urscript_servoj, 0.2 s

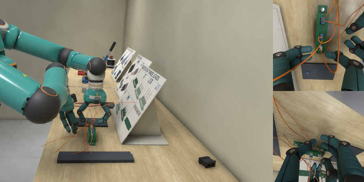R joints 72 35 -65 120 49 -92 -24, 400 -6 39, 27 13 -95, -44 90 -1, 10, tips 0 -14 146, 12 13 147, -12 13 146. L joints 82 33 -63 90 72 -93 70, 482 36 48, 0 0 -100, -100 1 0, 30, tips 0 24 130, 12 -22 131, -12 -23 131. Torso joints 450. Base. Camera 421 -1020 435, 21 95 -22, 98 -19 9
servoj([1.2554, 0.6086, -1.1427, 2.0858, 0.8510, -1.6069, -0.4232]) # right
rq_move(234) # right
set_thumb([0.000, -0.014, 0.146]) # right
set_index([0.012, 0.013, 0.147]) # right
set_middle([-0.012, 0.013, 0.146]) # right
servoj([1.4291, 0.5738, -1.0971, 1.5659, 1.2512, -1.6276, 1.2165]) # left
rq_move(195) # left
set_thumb([0.000, 0.024, 0.130]) # left
set_index([0.012, -0.022, 0.131]) # left
set_middle([-0.012, -0.023, 0.131]) # left
set_torso([0.450])
set_base([0.000, 0.000, 0.0000])

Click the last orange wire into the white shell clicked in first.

servoj([1.2559, 0.6084, -1.1425, 2.0871, 0.8510, -1.6083, -0.4221]) # right
set_index([0.012, 0.014, 0.146]) # right
servoj([1.4250, 0.5751, -1.1003, 1.5756, 1.2500, -1.6282, 1.2215]) # left
rq_move(182) # left
set_thumb([0.000, 0.031, 0.132]) # left
set_index([0.012, -0.023, 0.131]) # left
set_middle([-0.012, -0.022, 0.131]) # left
set_base([0.000, 0.000, -0.0001])
